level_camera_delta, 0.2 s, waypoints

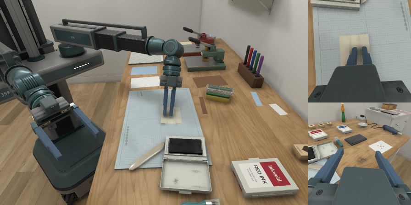R -192 310 302, 70 27 -66, -69 -1 -73, 80. L 26 445 572, -14 84 -53, -99 -14 3, 12. Camera 467, -3 57 82, 100 6 0

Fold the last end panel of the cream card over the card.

R500500500500500500500 L501502500499500487501
